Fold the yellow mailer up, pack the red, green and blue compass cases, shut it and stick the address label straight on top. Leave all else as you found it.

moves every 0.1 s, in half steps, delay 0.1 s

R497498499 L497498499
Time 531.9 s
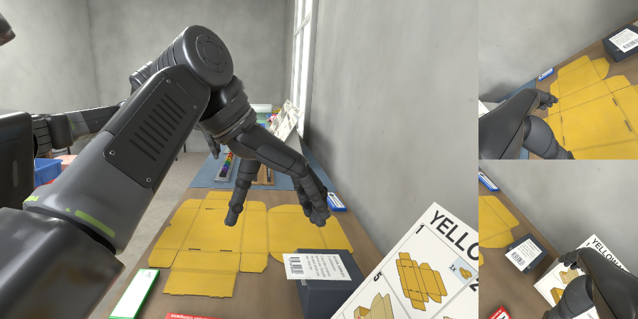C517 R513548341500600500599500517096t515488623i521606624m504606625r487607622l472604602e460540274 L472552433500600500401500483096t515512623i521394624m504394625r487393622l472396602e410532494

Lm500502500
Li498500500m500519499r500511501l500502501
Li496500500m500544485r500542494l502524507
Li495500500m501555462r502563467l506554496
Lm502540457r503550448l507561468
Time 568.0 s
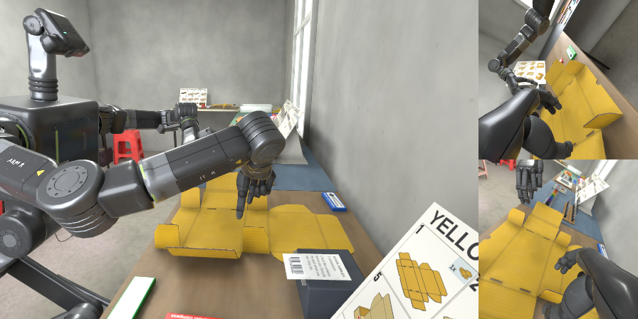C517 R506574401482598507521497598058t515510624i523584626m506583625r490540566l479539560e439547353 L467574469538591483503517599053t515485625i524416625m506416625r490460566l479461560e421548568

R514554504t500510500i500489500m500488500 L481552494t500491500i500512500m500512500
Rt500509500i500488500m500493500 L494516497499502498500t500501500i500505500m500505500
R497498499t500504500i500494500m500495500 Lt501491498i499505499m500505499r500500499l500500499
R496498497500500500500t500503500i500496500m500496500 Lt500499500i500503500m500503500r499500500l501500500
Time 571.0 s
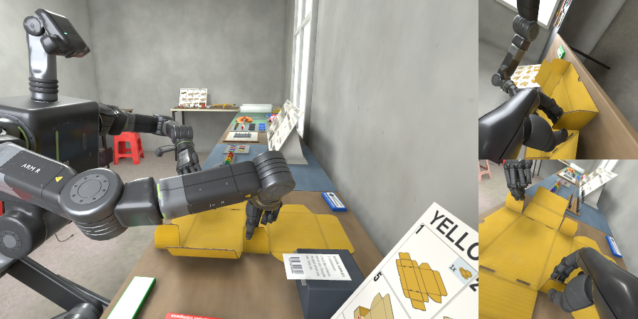C517 R509591402480598507520497598012t516533624i523560625m506561625r490540567l478539560e442553360 L465591468541588479507520598009t515465625i524442626m506441625r490460566l479461560e414554571

Rt499504500i500495500m500496500 Lt500495500i500506500m500505500
Rt500504500i500495500m500495500 Lt500495500m500505500
Rt500505500i500495500m500495500 Lt501492497i499506497m500503498
Rt500501500m500495500 Lt503478490i497512494m499509494r500500498l500500498
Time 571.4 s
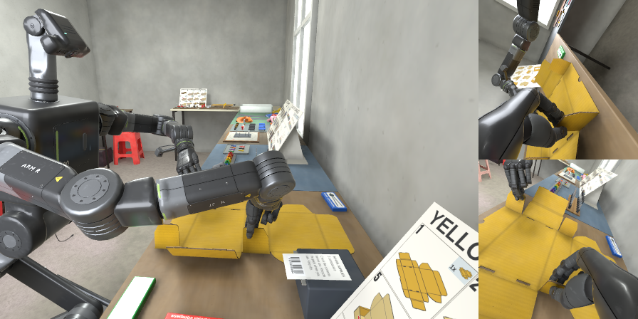C517 R509591402480598507520497598002t515538625i524554626m506556625r490540567l478539560e442553360 L465591468541588479507520598000t515462625i524447626m506446626r490460566l479461560e414554571

Rt501509497i499496498m500497498r500500499l500500499 Lt505466481i495518491m499514491r500500497
R497498499t503524489i497490495m499491494r500500497l501500497 Lt505464480i494519491m499515491l501500497
Rt505536481i496485492m498486491 Lr500500497
Rt505535480i496483491m498484490r500500497l501501497 Lr500500497l501499497
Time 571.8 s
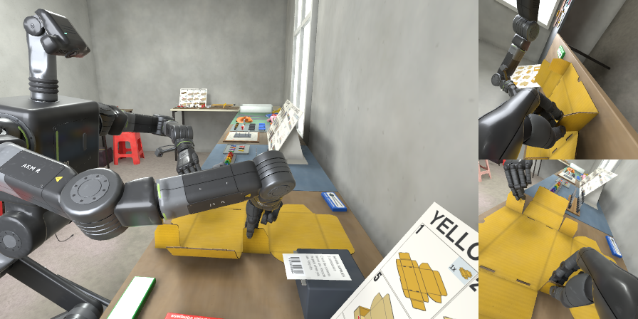C517 R509591402480598507520497598000t515540624i523552625m507554625r490540565l478539559e442553360 L465591468541589479507520598000t513460624i523448625m501447624r490460563l479461557e414554571

Ri496481491m497483490r500500497l501500497 Lr500500497
Rt505534481r500500497l501500498 Lm502515491r500500497l500500498
Rr500500497l500500498 L497498499i495519490r500500497l500500498
Rr500500497l500500498
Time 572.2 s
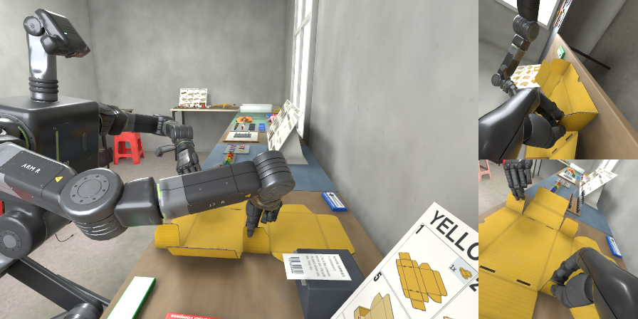C517 R509591402480598507520497598000t514541623i522552625m506554625r490540561l479539555e442553360 L465591468541588479507520598000t514459624i524448626m504447624r490460560l479460554e414554571

R499502498 L497502499
R499508498r500501497l500501498e501496502 L497508499t505466481i495520490m498514492r499499498l500499498
R497510499 L507508496506498511500
L518502491512496527500
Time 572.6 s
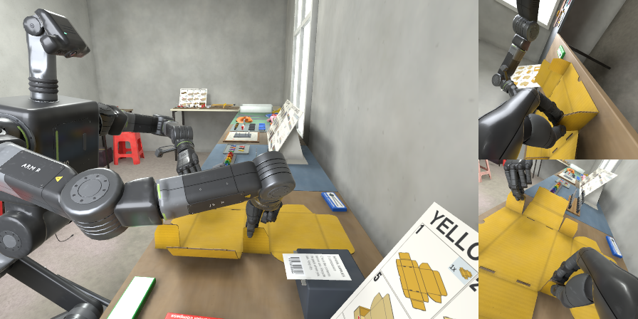C517 R509591402480598507520497598000t514541624i522552625m506554625r490540558l479540553e442553360 L465591468542588478507521598000t514459624i523448626m507447624r490460558l479460552e414554571

L531500486518496538500r500498499l500499499
Rr499501499l500501499 L537502485520496542500
L539506488518498543500
L541510492514498543500
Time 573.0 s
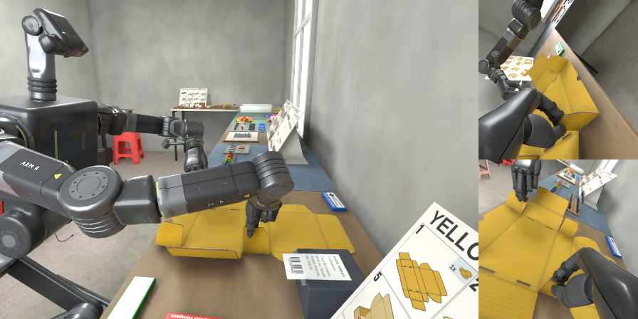C517 R508591402481598507520497598000t514541624i522552625m506554625r490541557l479541552e442553360 L469590466520597489501512599000t515459624i524448625m508447624r490458556l478459551e426554563

R492508498498500492500r500502499 L538514496508498536500
R481506499497500477500 L532518497504500525500
R470504500496500463500 L529522498503500514500
R460506501495500457500 L526526498503500496500
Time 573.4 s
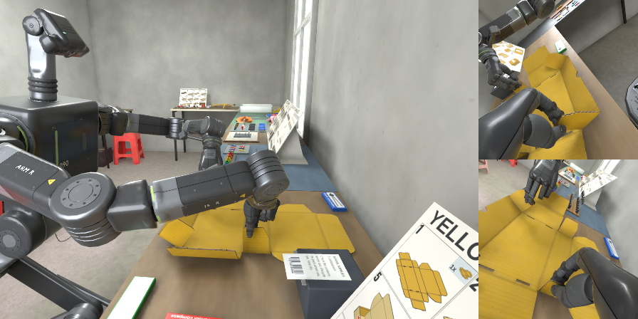C517 R508591402488599506520496598000t513541623i522552625m506554625r490543556l478542551e439555355 L475591465495600494498506600000t515459624i524448625m508446624r490457556l478458551e436555554

R455508501495500453500 L522530499501500481500
R454514502496498450500 L519536501499500469500t505467482m497516491
R452518503496498450500 L517540502498500462500e479510520
R450524504495498453500e427526439 L513542502499500460500
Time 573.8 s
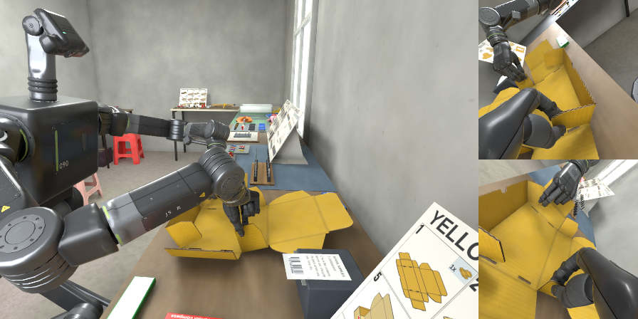C517 R502590402523597503518492598000t513541623i522552625m506554625r490543556l478542551e426563338 L481595464504600494498506600000t514458623i524448625m507446625r490457556l478458551e436557553

R453530505495498457500 L508542502499500460500m498517489
R457536505497500465500 L501532502497500461500
R459542504498500471500 L496518502497500465500
R465546503498500474500 L495510503499500478500
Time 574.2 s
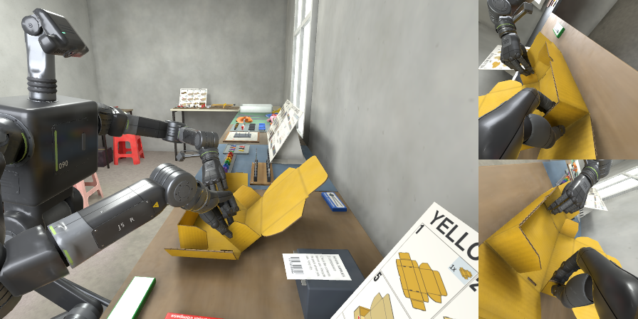C517 R494593403553585501515490598000t513541623i521552625m506554624r490543556l478542551e412567328 L484601464532594492500509600000t513458623i524448625m508446625r490457556l478458551e430559557

R469550501496500475500
R475554500496500475500 Lt509467482m497517489
R482552500498500479500t509534482
R491536500498500488500
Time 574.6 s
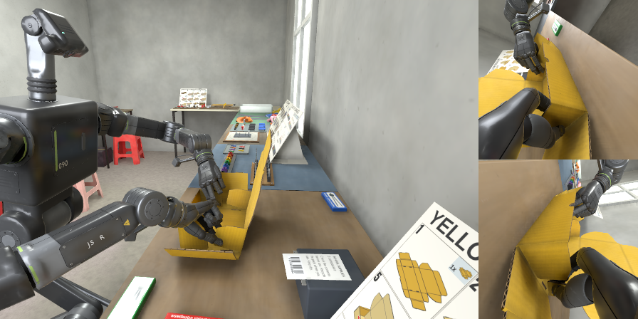C517 R488599404570572499513489598000t512541623i521552625m506554624r490543556l478542551e401572324 L483601464541591491501510600000t513458623i524448625m507446625r490457556l478458551e428560559

hold
R499520498t508534481
hold
hold
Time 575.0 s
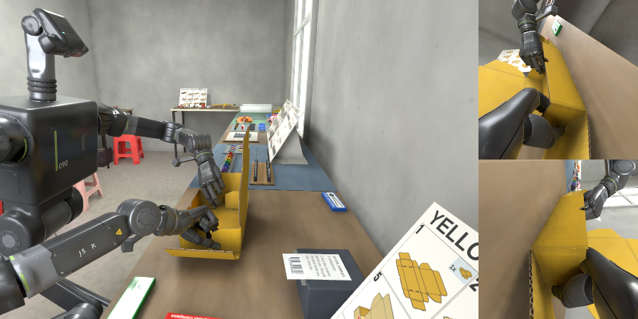C517 R487601404574568499512488599000t512541623i521552625m506553624r490543556l478542551e399574324 L483601464541591491501510600000t513458623i524448625m505446625r490457556l478458551e428560559

L501504502t508475488i496515493m500514492
L501500502t503491497i499505498m500505498
L501496502t499500500i499499500m499499500
L496486502t498501500
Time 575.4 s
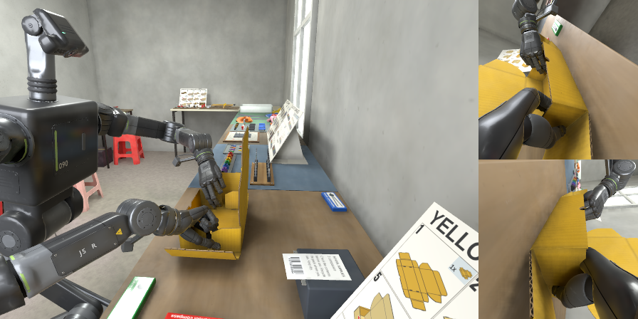C517 R487601404573568499512488599000t512541623i521552625m506553624r490543556l478542551e399574324 L484601464541591491501509600000t514460624i526448626m507446626r490457556l478458551e428560559

L493444504501500502500t499501500i499498500m499498500
L489404506499498507500t500501499i499498499m499498499
L498402513497494524500t501505500i500493500m500494500r500501501l500501501
L511424521496490540500t502512500i500488499m500489500r500503503
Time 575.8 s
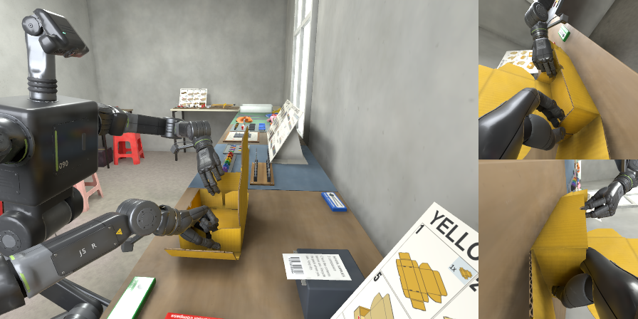C517 R487601404573568499512488599000t512541623i521552625m506553624r490543556l478542551e399574324 L482587465537592491499510600003t512462624i524445625m505443625r490458556l478458551e429555560

L521444536493486547500t502510501i500489500m501491500r500502506l500501504
L521460552491482543500m501495500
L517476579489478531500t501502500l501501506
L513488602489476517500r500500502l500500503e444486548
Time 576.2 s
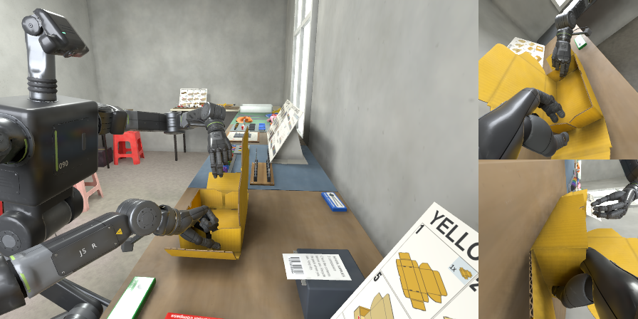C517 R487601404573568499512488599000t512541623i521552625m506553624r490543556l478542551e399574324 L485577475508599489485512598024t514472624i524433625m506433625r490460562l478460555e431550560

L511500619489474506500r500500502l500500503
L506510619488474499500r500500502l500500502
L504544588493480499500r500500502
L504568550497488499500r500500502
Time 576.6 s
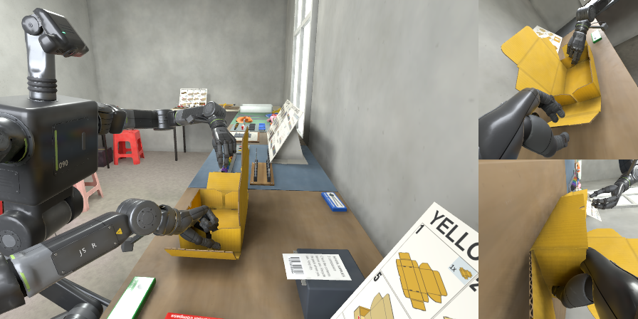C517 R487601404573568499512488599000t512541623i521552625m506553624r490543556l478542551e399574324 L486578499507598481466520592024t515473624i524433625m506433625r490460564l478460559e416548571

L503556519
Lr500500501l501501501
hold
L501498497500500500500
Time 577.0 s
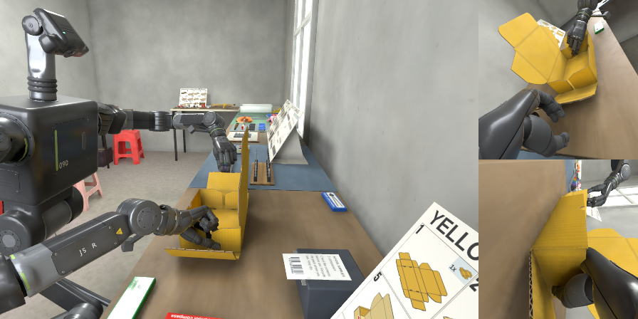C517 R487601404573568499512488599000t512541623i521552625m506553624r490543556l478542551e399574324 L487587503508598481464521591024t515473624i524433625m506433625r490460566l479461560e411550573

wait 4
L501500497
L503500496
hold
hold
hold
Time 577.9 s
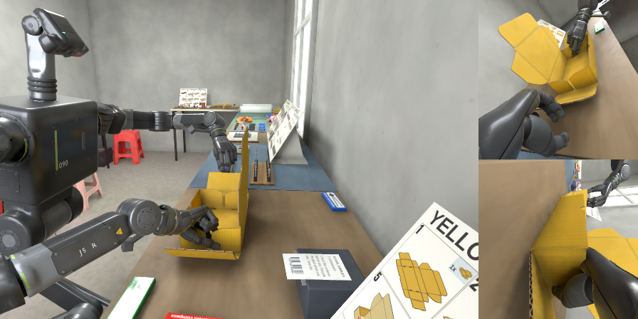C517 R487602404573568499512488599000t512541623i521552625m506553624r490543556l478542551e399574324 L487587503508598481464521591024t515473624i524433625m506433625r490460566l479461560e411550573

L499502473
L497502452
L494488446
L495474453e520492491
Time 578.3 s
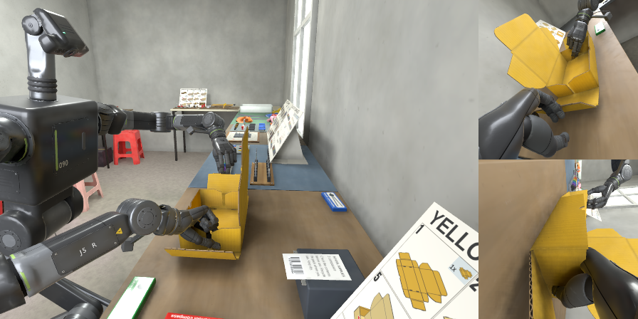C517 R487602404573568499512488599000t512541623i521552625m506553624r490543556l478542551e399574324 L487587497508598481463521591023t515473624i524435625m506433625r490460566l479461560e413551572

L496468454i500498501
L496478459500500500500
L498512471497500499500i500498501
L500548487494500497500
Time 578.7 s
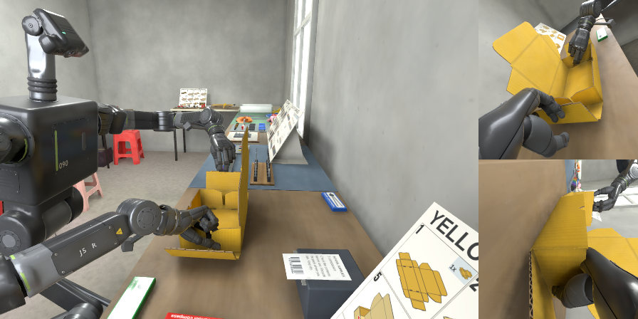C517 R487602404573568499512488599000t512541623i521552625m506553624r490543556l478542551e399574324 L486582488508598480463521591024t515473624i523434626m506433625r490460566l479461560e417549570

L500570496494500497500
L499566498496500497500
L501534488497508499500i500501499
L503498476500516500500
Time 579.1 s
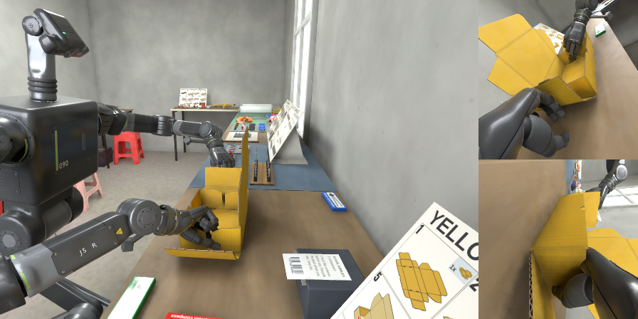C517 R487601404573568499512488599000t512541623i521552625m506553624r490543556l478542551e399574324 L485595487510597476464525590024t515473624i524432626m506433625r490460566l479461560e415554570

L504476464500522500500
L501470459500526500500
L501470454499528498500
L502472452497528499500
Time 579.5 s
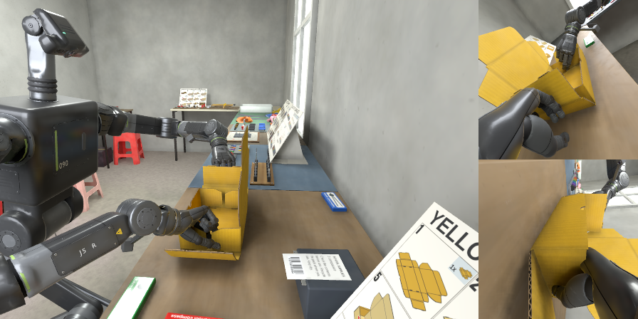C517 R487602404573568499512488599000t512541623i521552625m506553624r490543556l478542551e399574324 L486590480506596474480526594024t515473624i523434625m506434625r490460566l479461560e421556566

L502470452494530501500m501498500e544502463
L502470453491528500500
L503480455488524499500m501497501
L502496456482520500500
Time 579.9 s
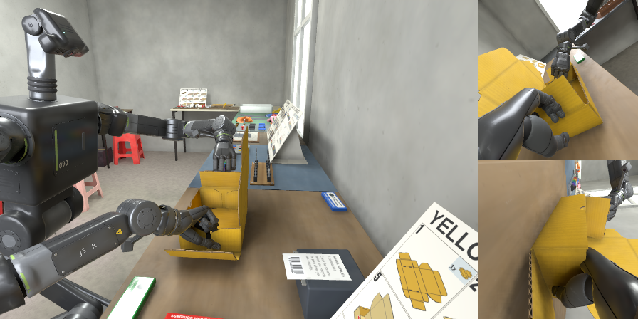C517 R487602404573568499512488599000t512541623i521552625m506553624r490543556l478542551e399574324 L486584470500595469500531595023t515473624i523434625m507434625r490460566l479461560e430557558

L498512462478512501500m500497501
L498528470478504498500i501495501
L495540478500500487500i501494502
L496544484524498473500i501494502m500497501
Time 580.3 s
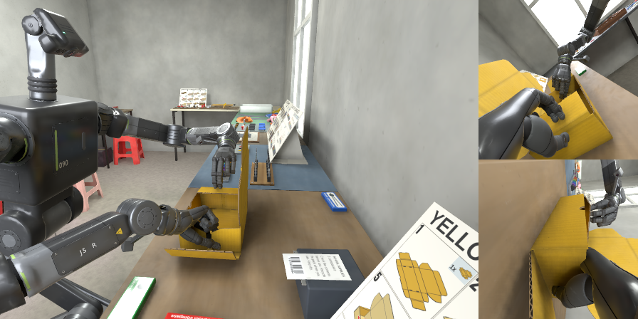C517 R487602404573568499512488599000t512541623i521552625m506553624r490543556l478542551e399574324 L486586463499590456507544589023t515473624i523435624m507432625r490460566l479461560e432563553

L495538491532496467500i501497501
L495530496528494467500i500499501m499500501e493478517
L496518500516496478500i500501500m499501500
L499508503t501495500i499506499m500504499r500500499l500500499
